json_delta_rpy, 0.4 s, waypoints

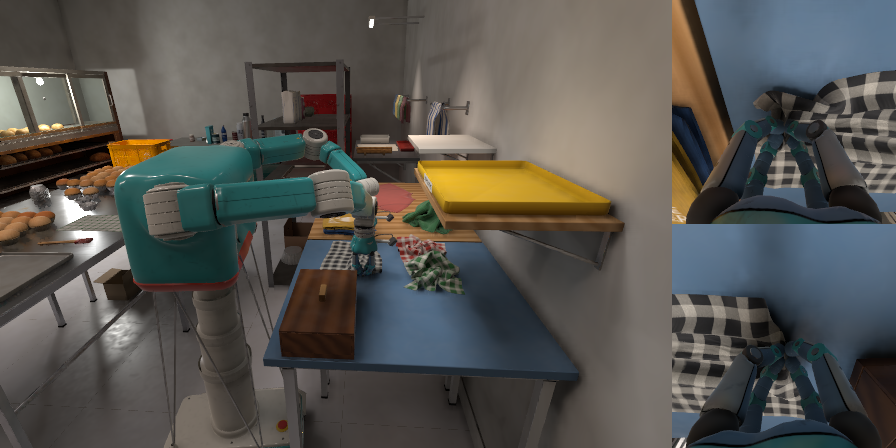R 469 13 19, 0 -1 -100, -82 -57 1, 1, tips 0 -7 123, 10 0 123, 0 8 123, -7 0 120. L 506 219 17, 0 0 -100, 57 -82 -1, 2, tips 0 7 123, 7 0 122, 0 -8 123, -8 0 123. Base. Camera 327 -928 567, 6 92 -38, 100 -7 -2

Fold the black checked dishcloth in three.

{"right": {"position": {"x": -3.9, "y": 0.4, "z": 4.5}, "rotation": {"roll": -0.5, "pitch": -3.6, "yaw": 0.1}, "grip": 0.00, "thumb": {"thumb_x": 0.0, "thumb_y": 30.5, "thumb_z": -26.4}, "index": {"index_x": -37.7, "index_y": 0.0, "index_z": -38.2}, "middle": {"middle_x": 0.0, "middle_y": -37.9, "middle_z": -38.5}, "ring": {"ring_x": 30.7, "ring_y": 0.0, "ring_z": -30.4}}, "left": {"position": {"x": -3.2, "y": 1.7, "z": 5.7}, "rotation": {"roll": -0.7, "pitch": -3.7, "yaw": 0.3}, "grip": 0.00, "thumb": {"thumb_x": 0.0, "thumb_y": -29.6, "thumb_z": -25.0}, "index": {"index_x": -36.1, "index_y": 0.0, "index_z": -36.6}, "middle": {"middle_x": 0.0, "middle_y": 38.0, "middle_z": -38.8}, "ring": {"ring_x": 40.1, "ring_y": 0.0, "ring_z": -39.1}}}
